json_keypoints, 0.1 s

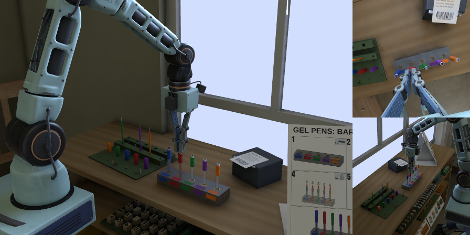R 435 -137 141, 0 0 -100, -7 -100 0, 4. Camera -509 -759 644, 78 52 -34, 56 -83 -1
{"arm": {"points": [434.2, -137.1, 260.8, 435.4, -125.2, 140.8, 433.8, -149.3, 140.8]}}

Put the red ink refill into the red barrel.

{"arm": {"points": [434.1, -137.0, 260.8, 435.8, -119.2, 140.8, 433.3, -155.3, 140.8]}}
